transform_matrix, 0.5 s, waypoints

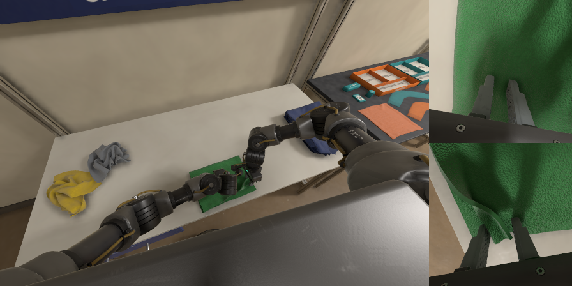R 373 -266 842, -14 -1 -99, 99 8 -14, 31. L 416 -112 846, 47 3 -88, -88 -7 -47, 19. Base. Head -14 54. Camera 120 -18 1603, 56 -14 -81, -25 -97 0
right matrix: -0.084 0.986 -0.141 0.373 0.996 0.083 -0.013 -0.266 -0.001 -0.142 -0.990 0.842; gripper: 0.031
left matrix: 0.079 -0.880 0.468 0.416 -0.997 -0.071 0.034 -0.112 0.004 -0.469 -0.883 0.846; gripper: 0.019
base: 0.000 0.000 0.000
head: -0.248 0.950

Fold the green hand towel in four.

right matrix: -0.078 0.994 -0.071 0.364 0.997 0.078 -0.007 -0.268 -0.002 -0.071 -0.997 0.840; gripper: 0.043
left matrix: 0.079 -0.880 0.468 0.416 -0.997 -0.071 0.034 -0.112 0.003 -0.470 -0.883 0.845
head: -0.249 0.950
